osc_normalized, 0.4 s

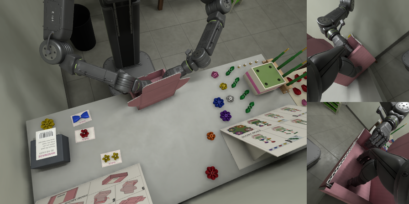R 447 -34 795, 1 1 -100, -6 100 1, 61, tips 13 2 105, 18 77 105, 3 75 105, -11 77 102, -23 77 91. L 429 92 809, 0 -23 -97, 1 97 -23, 3, tips 12 -36 102, 14 -51 104, 3 -51 104, -10 -51 100, -24 -51 91. Base. Camera 794 -175 1584, -32 19 -93, 34 94 7

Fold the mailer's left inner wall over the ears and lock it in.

[0.032, -0.001, 0.156, 0.000, 0.000, 0.000, -0.73, 0.000, -0.018, 0.000, -0.001, 0.015, 0.000, 0.006, 0.038, -0.004, 0.000, 0.018, 0.000, 0.001, 0.017, -0.005, 0.042, -0.005, 0.018, 0.326, 0.003, 0.010, 1.00, 0.000, 0.000, 0.000, 0.000, 0.000, 0.000, 0.000, 0.000, 0.000, 0.000, 0.000, 0.000, 0.000, 0.000, 0.000, 0.000, 0.000, 0.000]
